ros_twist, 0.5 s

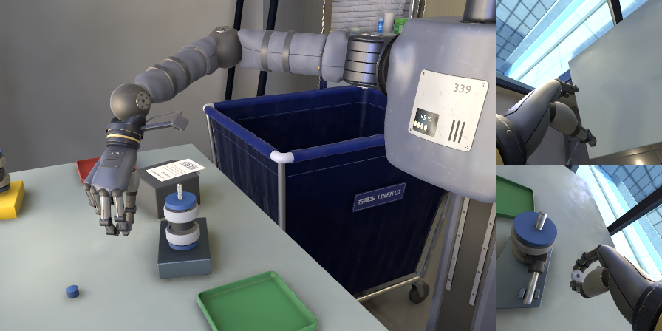R 606 -266 67, 0 0 -100, 68 73 0, 20, tips 15 29 124, 24 62 126, 6 65 125, -10 40 60, -21 40 55. L 466 362 229, 0 0 -100, -100 0 0, 96, tips 15 12 123, 21 -106 124, 4 -106 125, -13 -107 122, -28 -104 102. Base. Camera 764 430 465, -48 -79 -39, -85 52 -1

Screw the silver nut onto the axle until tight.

right_twist: {linear: {x: -0.090, y: 0.084, z: 0.176}, angular: {x: 0.00, y: -0.01, z: 0.14}}
right_gripper: {position: 0.004}
right_thumb: {thumb_x: 0.002, thumb_y: 0.004, thumb_z: -0.002}
right_index: {index_x: 0.000, index_y: 0.000, index_z: 0.000}
right_middle: {middle_x: 0.000, middle_y: -0.002, middle_z: -0.001}
right_ring: {ring_x: -0.002, ring_y: 0.003, ring_z: -0.004}
right_little: {little_x: -0.001, little_y: 0.002, little_z: -0.006}
left_twist: {linear: {x: 0.000, y: 0.000, z: 0.000}, angular: {x: 0.00, y: 0.00, z: 0.00}}
left_gripper: {position: 0.096}
left_thumb: {thumb_x: 0.000, thumb_y: 0.000, thumb_z: 0.000}
left_index: {index_x: 0.000, index_y: 0.000, index_z: 0.000}
left_middle: {middle_x: 0.000, middle_y: 0.000, middle_z: 0.000}
left_ring: {ring_x: 0.000, ring_y: 0.000, ring_z: 0.000}
left_little: {little_x: 0.000, little_y: 0.000, little_z: 0.000}
cmd_vel: {linear: {x: 0.000, y: 0.000}, angular: {z: 0.000}}
